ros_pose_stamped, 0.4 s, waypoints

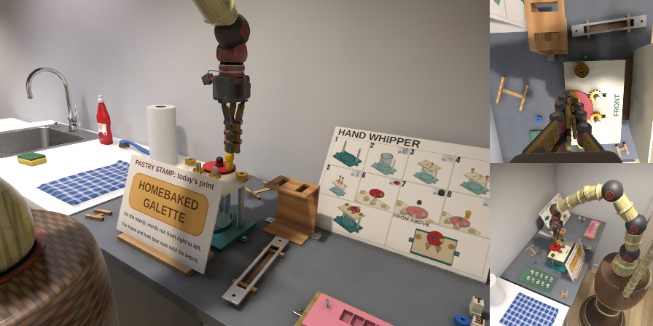R 569 -44 222, 0 0 -100, -100 1 0, 0. Base. Camera -62 -515 448, 78 53 -33, 57 -82 3
pose: {position: {x: 0.5685, y: -0.0438, z: 0.2217}, orientation: {x: 0.704, y: -0.710, z: 0.000, w: 0.000}}
gripper: {position: 0.0000}
base: {forward: 0.0000, left: 0.0000, turn_left: 0.000}

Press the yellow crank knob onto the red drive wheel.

pose: {position: {x: 0.5685, y: -0.0438, z: 0.2117}, orientation: {x: 0.704, y: -0.710, z: -0.004, w: 0.003}}
gripper: {position: 0.0004}
base: {forward: 0.0003, left: 0.0000, turn_left: 0.000}
